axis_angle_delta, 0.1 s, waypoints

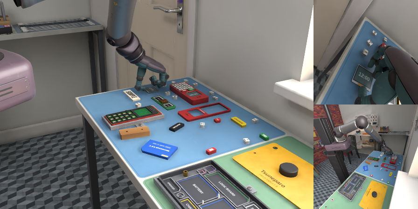R 644 -19 2, 0 0 -100, 85 -52 0, 27, tips 16 18 107, 16 76 107, 7 44 74, -10 41 66, -21 39 60. Base. Camera -260 -647 450, 76 51 -41, 56 -83 0

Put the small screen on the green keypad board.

position: 0.0 0.0 -0.3; rotation: -0.04 -0.15 0.99 0.7; gripper: 2.8; thumb: 0.0 0.0 0.0; index: 0.0 0.0 0.0; middle: 0.0 0.0 -0.1; ring: 0.0 0.0 0.0; little: 0.0 -0.1 -0.1
base: -0.1 0.0 0.0
